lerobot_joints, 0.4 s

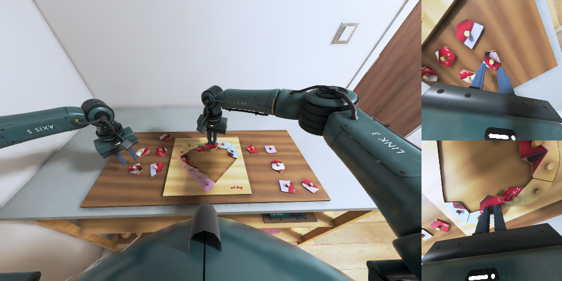R joints 89 8 -103 63 -84 78 -110, 545 -22 68, 0 0 -100, 27 96 0, 11. L joints 92 60 -103 104 -92 79 -97, 448 295 78, 0 0 -100, -62 78 0, 27. Torso joints 369. Base. Camera 111 -2 500, 71 -2 -70, -3 -100 0
{"right_j1.pos": 89.4, "right_j2.pos": 7.7, "right_j3.pos": -103.1, "right_j4.pos": 62.9, "right_j5.pos": -84.2, "right_j6.pos": 78.0, "right_j7.pos": -110.0, "right_grip.pos": 10, "left_j1.pos": 91.9, "left_j2.pos": 59.6, "left_j3.pos": -102.9, "left_j4.pos": 104.0, "left_j5.pos": -91.8, "left_j6.pos": 78.6, "left_j7.pos": -97.3, "left_grip.pos": 24, "t1.pos": 369.0, "forward.pos": 0.0, "left.pos": 0.0, "turn_left.pos": 0.0}

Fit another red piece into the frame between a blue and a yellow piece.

{"right_j1.pos": 88.7, "right_j2.pos": 7.5, "right_j3.pos": -103.4, "right_j4.pos": 62.5, "right_j5.pos": -84.6, "right_j6.pos": 77.3, "right_j7.pos": -110.3, "right_grip.pos": 0, "left_j1.pos": 90.9, "left_j2.pos": 59.3, "left_j3.pos": -103.3, "left_j4.pos": 103.5, "left_j5.pos": -92.5, "left_j6.pos": 77.6, "left_j7.pos": -97.3, "left_grip.pos": 24, "t1.pos": 369.0, "forward.pos": 0.0, "left.pos": 0.0, "turn_left.pos": 0.0}
